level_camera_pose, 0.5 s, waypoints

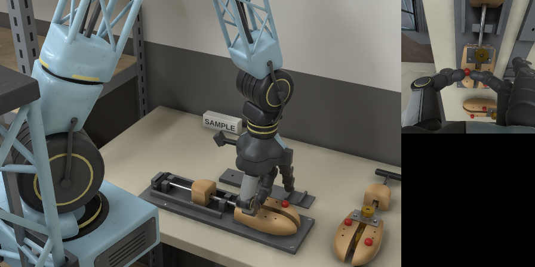R 115 726 972, 0 100 0, 49 0 87, 8, tips 0 -18 159, 30 103 173, 0 13 160, -30 99 174. Camera 795, 0 49 87, 100 1 0
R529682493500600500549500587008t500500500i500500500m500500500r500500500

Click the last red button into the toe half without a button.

R529683493499600501549500587000t500516490i500493503m500476484r500497501
